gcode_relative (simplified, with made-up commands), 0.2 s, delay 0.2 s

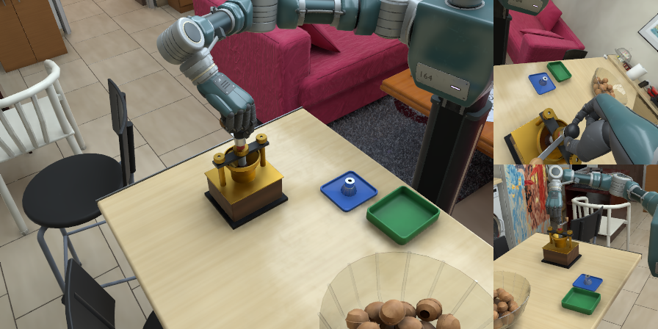R 568 -182 213, 0 1 -100, -31 95 1, 12, tips 17 28 124, 15 65 125, 7 45 63, -10 43 56, -22 42 51. Camera 1013 424 796, -45 -59 -67, -76 65 -7

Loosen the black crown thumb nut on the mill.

G91 G1 X0.0 Y0.0 Z0.0 A0.0 B0.0 C0.0 S16.5
M100 (thumb) 0.0 -1.2 0.1
M100 (index) -0.1 1.9 0.1
